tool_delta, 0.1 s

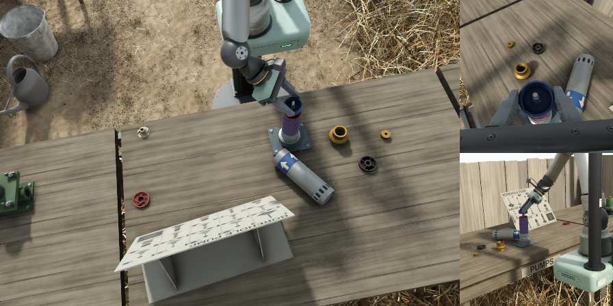R 104 917 608, 66 71 -25, -35 0 -94, 51. Base. Camera 1124, -7 89 45, 100 8 0

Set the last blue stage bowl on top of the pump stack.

R488500512500500500484 B500500500
